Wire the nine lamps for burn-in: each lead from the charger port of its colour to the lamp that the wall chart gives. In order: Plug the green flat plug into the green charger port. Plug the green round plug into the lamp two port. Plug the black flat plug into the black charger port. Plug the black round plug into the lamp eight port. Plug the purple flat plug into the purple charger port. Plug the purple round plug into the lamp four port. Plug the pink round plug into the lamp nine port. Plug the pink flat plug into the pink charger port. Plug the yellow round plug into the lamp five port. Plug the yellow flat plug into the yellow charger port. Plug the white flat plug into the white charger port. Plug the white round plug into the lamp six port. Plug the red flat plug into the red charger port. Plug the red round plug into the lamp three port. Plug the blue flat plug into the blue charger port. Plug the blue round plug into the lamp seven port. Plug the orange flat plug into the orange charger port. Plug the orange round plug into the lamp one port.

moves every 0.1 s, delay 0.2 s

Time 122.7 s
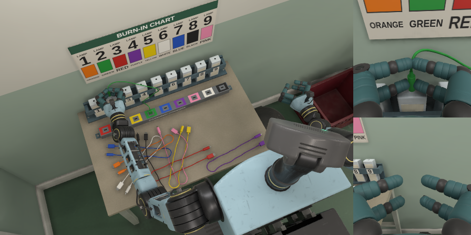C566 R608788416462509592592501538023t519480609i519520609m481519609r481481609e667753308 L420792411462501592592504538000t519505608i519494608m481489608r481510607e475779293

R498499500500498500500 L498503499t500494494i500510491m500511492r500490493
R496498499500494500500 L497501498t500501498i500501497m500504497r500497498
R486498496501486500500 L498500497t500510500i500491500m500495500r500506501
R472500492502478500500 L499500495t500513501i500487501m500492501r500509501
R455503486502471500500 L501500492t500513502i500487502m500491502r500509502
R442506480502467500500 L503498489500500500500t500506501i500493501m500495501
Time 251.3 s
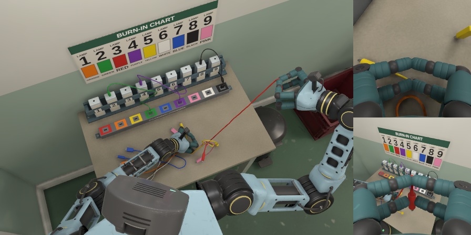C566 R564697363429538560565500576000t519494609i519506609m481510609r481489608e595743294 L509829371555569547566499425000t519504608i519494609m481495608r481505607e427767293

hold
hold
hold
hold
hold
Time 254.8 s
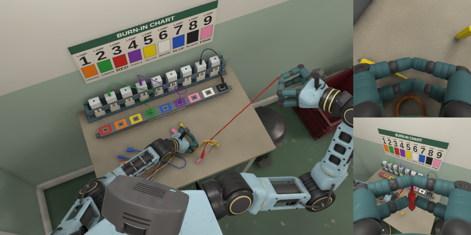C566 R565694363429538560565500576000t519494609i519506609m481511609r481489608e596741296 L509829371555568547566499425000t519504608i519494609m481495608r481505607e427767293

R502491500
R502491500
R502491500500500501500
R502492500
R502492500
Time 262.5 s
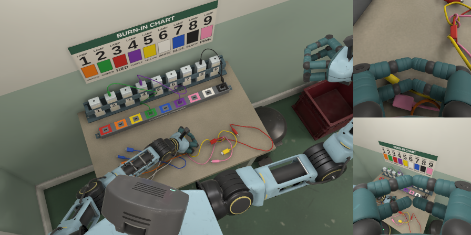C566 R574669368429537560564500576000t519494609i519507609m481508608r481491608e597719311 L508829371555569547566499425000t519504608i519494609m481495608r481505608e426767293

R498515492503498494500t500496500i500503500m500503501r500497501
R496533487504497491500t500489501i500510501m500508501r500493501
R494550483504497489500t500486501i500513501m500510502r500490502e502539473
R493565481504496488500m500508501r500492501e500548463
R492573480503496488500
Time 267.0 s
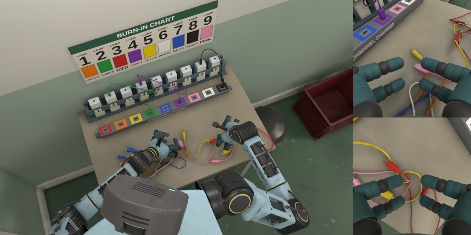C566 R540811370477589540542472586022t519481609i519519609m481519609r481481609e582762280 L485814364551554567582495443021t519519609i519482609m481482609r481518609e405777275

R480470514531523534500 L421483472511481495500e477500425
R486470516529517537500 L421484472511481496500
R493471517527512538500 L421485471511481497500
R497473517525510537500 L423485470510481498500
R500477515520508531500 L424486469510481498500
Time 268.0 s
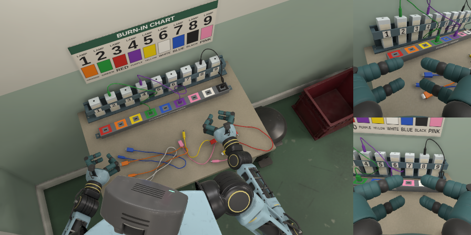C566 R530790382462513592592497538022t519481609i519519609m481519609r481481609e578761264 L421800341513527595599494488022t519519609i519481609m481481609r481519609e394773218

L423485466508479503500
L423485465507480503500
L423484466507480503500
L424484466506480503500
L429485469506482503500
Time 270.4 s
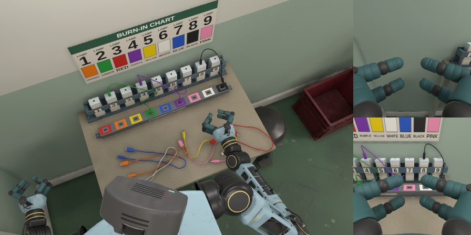C566 R529789383463509592593499537022t519481609i519519609m481519609r481481609e581759267 L360787316464510593593499536022t519519609i519481609m481481609r481519609e412765198

B500465501
B499456501
B499449501
B499443502
B500438502
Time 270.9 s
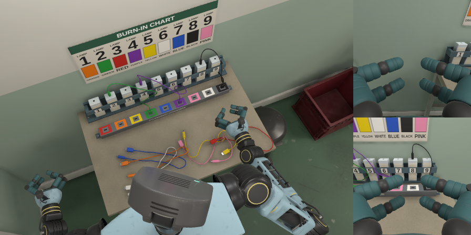C566 R545789389463509592593500537022t519481609i519519609m481519609r481481609e595759273 L375787322464510593593499537022t519519609i519481609m481481609r481519609e426765203

B500435502
B500433502
B499433502
B499435502
B499439502
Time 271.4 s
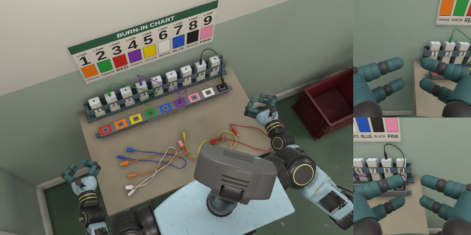C566 R575789402462509592592500538022t519481609i519519609m481519609r481481609e625759286 L406787333463510592593499537022t519519609i519481609m481481609r481519609e456765214

B500445502
B500452501
B499459501
B499468501
B500478501
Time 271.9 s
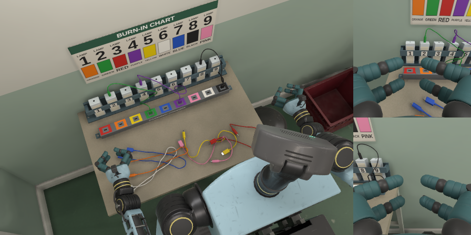C566 R602789413461509592592500539022t519481609i519519609m481519609r481481609e653759298 L433787343462510592593499538022t519519609i519481609m481481609r481519609e485765225

B500489500
hold
hold
hold
hold
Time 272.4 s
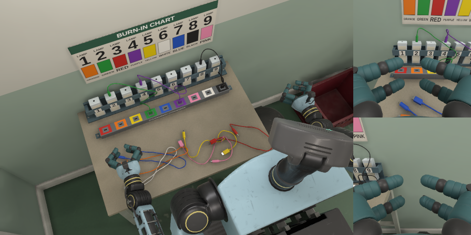C566 R609789416461509592592500539022t519481609i519519609m481519609r481481609e663759301 L440787346462510592592499538022t519519609i519481609m481481609r481519609e495765229

hold
L501500500
hold
hold
hold
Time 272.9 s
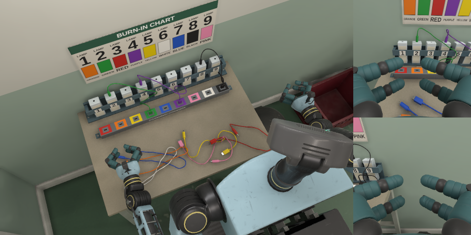C566 R609789416461509592592500539022t519481609i519519609m481519609r481481609e663759302 L440787346462510592592499538022t519519609i519481609m481481609r481519609e495765229

hold
R500500500500499500500
R498499501498496499500 L501499501497498500500
R493499504495490497500 L503499503493496499500
R481501512490482493500 L509501507487494497500
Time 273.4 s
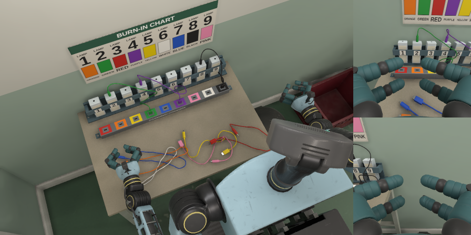C566 R609789416461509592592500539022t519481609i519519609m481519609r481481609e663759302 L440787346462510592592499538022t519519609i519481609m481481609r481519609e495765229

R468505520487475490500 L515505512482492496500
R455510525485471488500 L523510518478490495500
R448514526485471487500 L529516523475491493500
R452514522487475487500 L535520527473493492500e480525537
R460513517490480487500 L539524529471498491500e475527547
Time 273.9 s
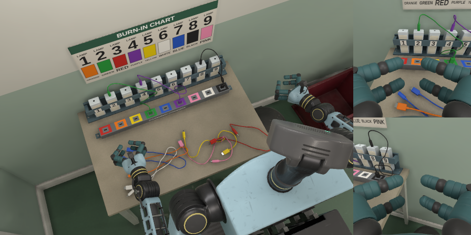C566 R597791422438526574577498564022t519481609i519519609m481519609r481481609e672751320 L445790350454530583588504547022t519519609i519481609m481481609r481519609e493766230

R468512511492485488500e490481555 L543527530470505490500e471525555
R469513506493487488500e484504534 L546529531469513490500e470521560
R461516496492487487500e478526520 L548527530469523491500e465513560
R452519485491487485500 L546525528470532492500
R453521471491491486500 L541522524472539494500
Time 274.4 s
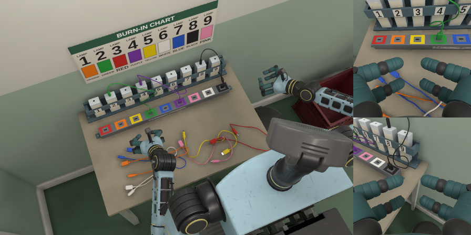C566 R580798428428546552557497582022t519481609i519519609m481519609r481481609e671741349 L462801362461565565590512542022t519519609i519481609m481481609r481519609e484777249

R461519460493497488500 L536518520475544496500
R473517449495503491500 L531514516479547498500
R483514441496508493500 L527511513482549499500
R491512435496512495500 L524509511484550501500
R497511432497516497500 L521508510486551502500
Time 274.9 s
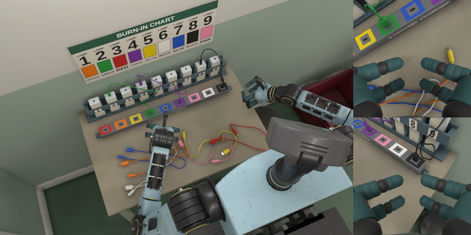C566 R564807414434563541550497586022t519481609i519519609m481519609r481481609e662756349 L479810372496588547597514482022t519519609i519481609m481481609r481519609e471777270

R501510430497518498500 L519507509488551504500
R504510430498520499500 L518506508490551504500
R507509431498521499500e479508404 L517505507492550505500
R508509433499522500500e474496401 L516504506493550506500
R508509440499522500500 L515504505495550507500
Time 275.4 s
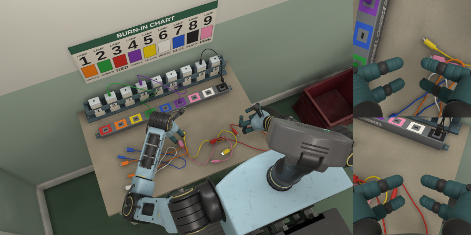C566 R564811386446567551568499573022t519481609i519519609m481519609r481481609e659768322 L488814375517596523560509421022t519519609i519481609m481481609r481519609e464772287

R507509450499520500500 L514503505496551508500
R505509464499517500500 L513504505497551508500
R502508477500513500500 L512504504498552508500
R501506488500508500500 L512504504500552507500
L511503503501552507500
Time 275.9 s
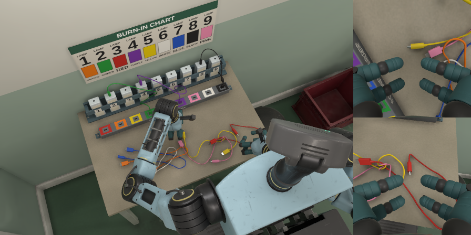C566 R567815366463568563586500551022t519481609i519519609m481519609r481481609e648763286 L494816377516599504492505400022t519519609i519481609m481481609r481519609e463768301

L511503502502551506500
L510504501502551506500
L509504501503551505500
L508505501503550505500
L506505500504547504500
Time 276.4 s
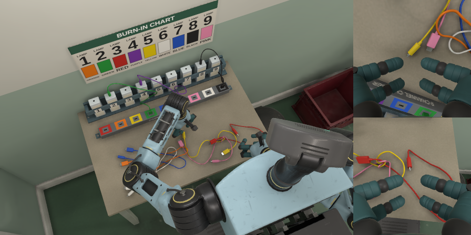C566 R567816364466568565588500547022t519481609i519519609m481519609r481481609e643761280 L498818378506600497427502432022t519519609i519481609m481481609r481519609e464764309

L505505500503541503500
L504506499503530502500
L504507500502518501500
L502506500501509500500
hold
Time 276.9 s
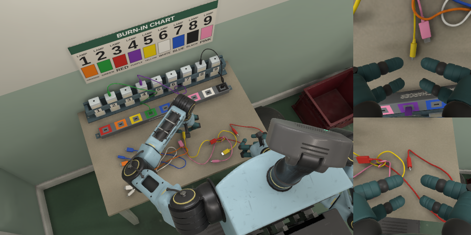C566 R567816364466568565588500547022t519481609i519519609m481519609r481481609e643761280 L500821379500600499401500484022t519519609i519481609m481481609r481519609e464761312

L501501499
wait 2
L500499499
hold
L500498499
hold
R501499498
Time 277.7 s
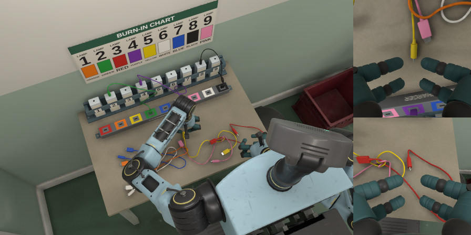C566 R567816364466568565588500547022t519481609i519519609m481519609r481481609e643761280 L501822379500600500401500489022t519519609i519481609m481481609r481519609e464761312

hold
hold
R500500499
hold
R500502501t500505500i500495500m500495500r500505500 L500501499t500499499i500502499m500502499r500498499
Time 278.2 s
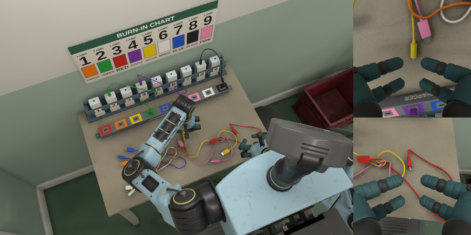C566 R567816363466568565588500547022t519481609i519519609m481519609r481481609e643761280 L501822379500600500401500489022t519519609i519481609m481481609r481519609e464761312

R500505504 L500505498t500497498i500505497m500505497r500495497
R501511508t500505500i500495500m500495500r500505500 L499510498t500499499i500502499m500502499r500498499
R501517510t500505500i500495500m500495500r500505500 L499515498500501500500t500497499i500504498m500504498r500496498
R500521511t500505500i500495500m500495500r500505500 L499519498t500500501i500500501m500500501r500500501
R500524509t500505500i500495500m500495500r500505500e497512512 L499521499t500498500i500504499m500504499r500497499
R500524507t500505500i500495500m500495500r500505500 L499520498t500501502i500499502m500499502r500502502
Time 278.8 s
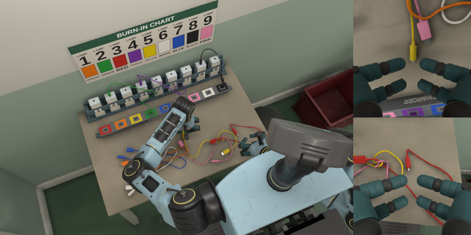C566 R567819366466568565588500547010t519487609i519513609m481513609r481487609e642763281 L500824379500600500401500489017t519517608i519484607m481484607r481516607e464762312

R501522503t500505500i500495500m500495500r500505500 L500517499
R501517501t500502500i500497500m500497500r500503500 L500513499t500501501r500502502
R501513499t500502498i500497498m500497498r500503498 L500509499
R500508499t500502498i500497498m500497498r500503498 L500505497m500499500
Rt500504497i500494496m500494496r500505497 L501503493
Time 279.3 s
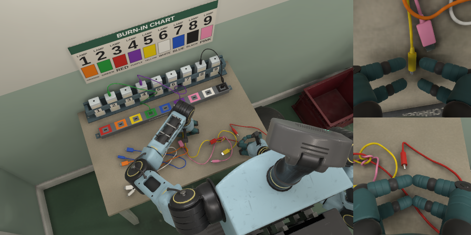C566 R567829369466568565588500547000t519494610i519507610m481507610r481493610e640767285 L500832378500600499401500489016t519517609i519484609m481484609r481516609e466764311

Rt500506496i500492494m500492494r500508495 L502501488
Ri500492494m500492495 L503500483
Ri500492494 L503499480
L503499479
L502499482
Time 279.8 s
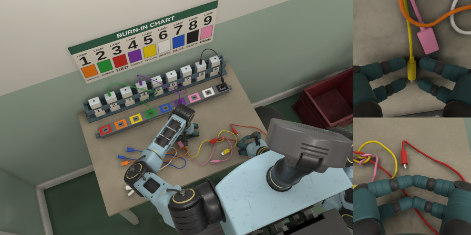C566 R567830369466568564588500547000t519495608i519506609m481506607r481494607e640768285 L500834375500600500401500490016t519517609i519484609m481484609r481517609e465765309

hold
L501500495
L501503500
L501504501
L501505502
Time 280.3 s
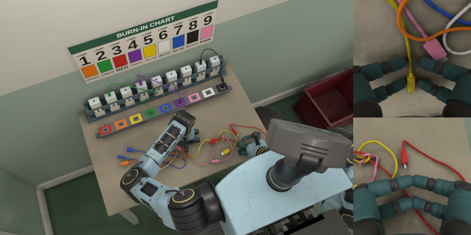C566 R567830369466568564588500547000t519495608i519506609m481506607r481494607e640768285 L501834369500600500401500490016t519517609i519484609m481484609r481517609e463765305

L500505501i500499500
L500505501
Lm500499501
Li500499501
hold
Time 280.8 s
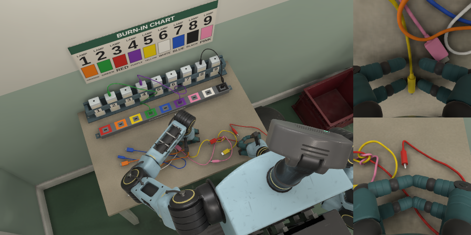C566 R567830369466568565588500547000t519495608i519506609m481506608r481494607e640768285 L501834370500600500401500489016t519516608i519484608m481484608r481516608e463765305

Lt500501502i500498502m500499502r500501502
Lt500496501i500504501m500504501r500496501
hold
Lt500496501i500504501m500504501r500496501
Lt500496501i500504501m500504501r500496501
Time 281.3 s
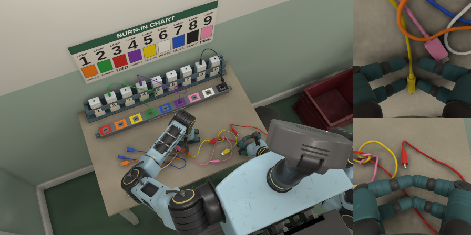C566 R567830369466568565588500547000t519495608i519506609m481506608r481494607e640768285 L501834370500600500401500490015t519515608i519484608m481484608r481515608e463765305

Lt500496501i500504501m500499501r500501501
Lt500496501i500504501
Lt500496501i500504501
Lt500496501i500504501
Lt500496501i500504501
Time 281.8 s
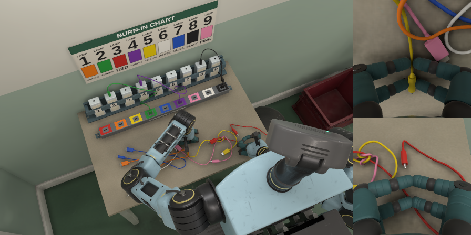C566 R567830369466568565588500547000t519495608i519506609m481506608r481494607e640768285 L501834370500600500401500490001t519508608i519491608m481488608r481512608e463765305

Lt500499500i500501500m500501500r500499500
Lt500498498i500504497m500505498r500495498
Lt500496497i500508495m500508496r500492496
Lt500495496i500509494m500508495r500492495
L500500500t500495497i500508495
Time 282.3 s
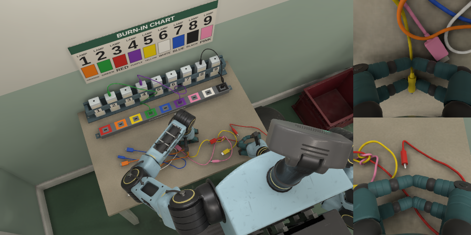C566 R567830369466568565588500547000t519495608i519506609m481505608r481494607e640768285 L501834370500600500401500490000t519506609i519492608m481488608r481512608e463765305

L501495500r500493496
L501487500
L501481500
L500484499
hold
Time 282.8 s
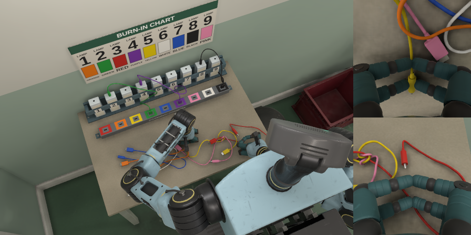C566 R567830369466568564588500547000t519495608i519506609m481505608r481494607e640768285 L501833370500600500401500490000t519506608i519493608m481489607r481511608e463765305

hold
L501499500
hold
hold
hold
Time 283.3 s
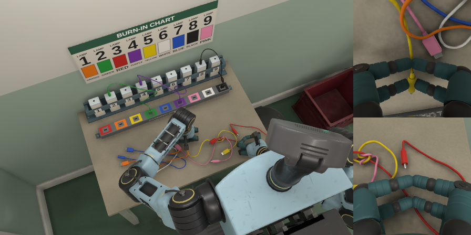C566 R567830369466568564588500547000t519495608i519506609m481505608r481494607e640768285 L500829370500600500401500490000t519506608i519493608m481489608r481511608e462764305

hold
L502500500
hold
hold
hold
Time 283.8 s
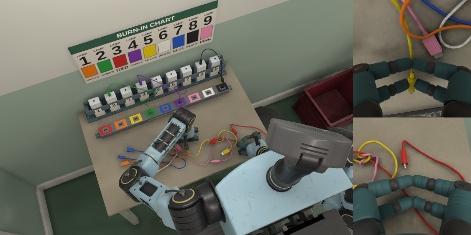C566 R567830369466568564588500547000t519495608i519506609m481505608r481494607e640768285 L501829370500600500401500490000t519506608i519493608m481489608r481511608e462764305

hold
hold
hold
L504497506500497500500
L506495513500493500500
L507492520500488500500
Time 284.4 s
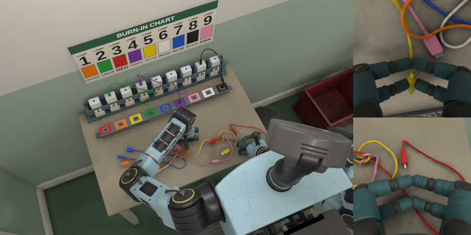C566 R567830369466568564588500547000t519495608i519506609m481505608r481494607e640768285 L501829370500600500401500489000t519506608i519493608m481489608r481511608e462764306

L506491523500484501500
L502490522500479501500
L498490519501474501500
L491491511501469500500
L484491504501464500500
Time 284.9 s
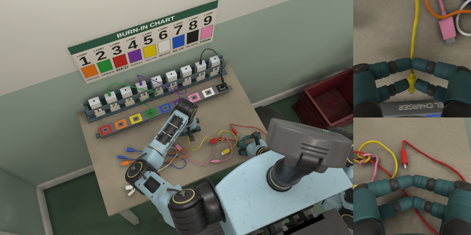C566 R567830369466568564588500547000t519495608i519506609m481505608r481494607e640768285 L502826378500600499405500469000t519506608i519493608m481489608r481511608e466764311

L476492495500461500500
L470493489500459500500e486501482
L467494483500459500500
L466496481500460501500
L467496480500463501500
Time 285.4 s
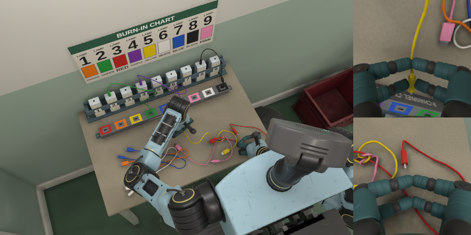C566 R567830369466568564588500547000t519495608i519506609m481505608r481494607e640768285 L494823378500600500433500426000t519506608i519493608m481489608r481511608e465765309

L469497480500467501500
L472497481500471500500
L474498481500474500500
L477498483499477500500
L480498485499479500500
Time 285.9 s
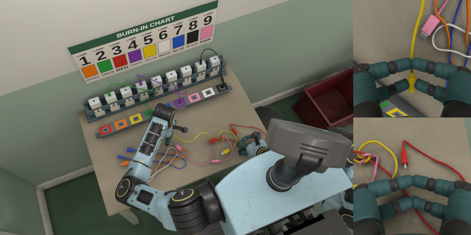C566 R567830369466568564588500547000t519495608i519506609m481505608r481494607e640768285 L481822371500600501476501403000t519506608i519493608m481489608r481511608e459765298

L483499487499483500500
L487499490500486500500
L491499493500491501500
hold
hold
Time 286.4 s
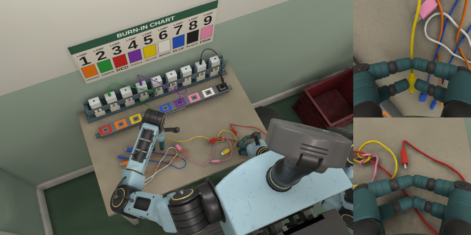C566 R567830369466568564588500547000t519495608i519506609m481505608r481494607e640768285 L473821365501600500503500400000t519506608i519494608m481489608r481511608e456765291

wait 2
L500499499
L498499499
L496499499
L494499499
L494499498
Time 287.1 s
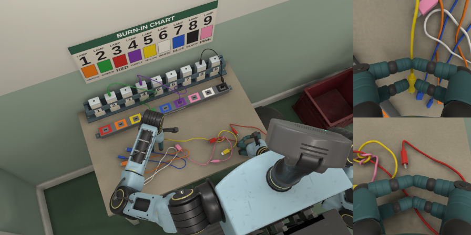C566 R567830369466568564588500547000t519495608i519506609m481505608r481494607e640768285 L472821364500600500505500400000t519506608i519494608m481489608r481511608e455765290

L494499498
L494499498
L493498499500499500500
L493498499
L493498499
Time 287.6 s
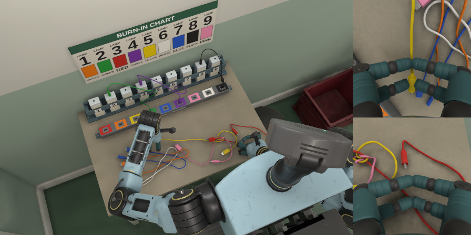C566 R567830369466568564588500547000t519495608i519506609m481505608r481494607e640768285 L469821364500600500505500400000t519506608i519494608m481489608r481511608e454764289

L493499498
L493499498
L493499498
L493498499
L493498499
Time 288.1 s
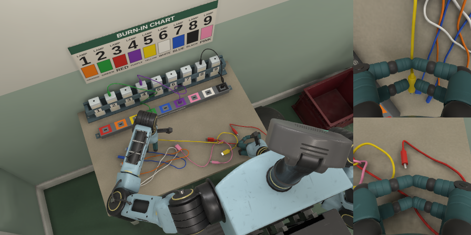C566 R567830369466568564588500547000t519495608i519506609m481505608r481494607e640768285 L466821363500600500506500400000t519506608i519494608m481489608r481511608e454763288

R501500500 L502499500
hold
hold
hold
hold
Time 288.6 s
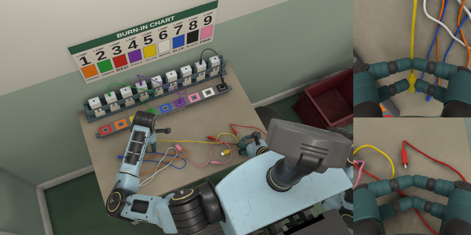C566 R567829369466569564588500547000t519495608i519506609m481505608r481494607e640768285 L465821363500600500506500400000t519506608i519494608m481489608r481511608e453763288

L501500500
hold
hold
R501500500
R501495499500498500500t500502497i500495495m500495496r500505496
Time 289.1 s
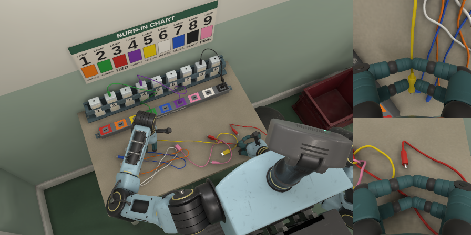C566 R567829369466568564588500547000t519495608i519506609m481505608r481494608e640768285 L465821363500600500506500400000t519506608i519493608m481489608r481511608e453763288

R502489498499496500500t500495499i500502498m500503499r500497499 L501499500
R502482498499493500500t500488501i500511500m500511501r500489501
R502477498499490499500t500487501i500513501m500513501r500487501
R499475498498487499500t500491501
R496475499497484498500
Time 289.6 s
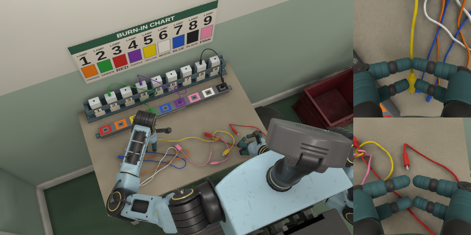C566 R567826369463569562586500551008t519487609i519511608m481511608r481489608e643767287 L465821363500600500506500400000t519506608i519493608m481489608r481511608e453763288

R491476501496479497500e534501554
R486479502495474495500e531503567
R481484504494470494500e524504578
R478488504494467492500
R475493504494465491500
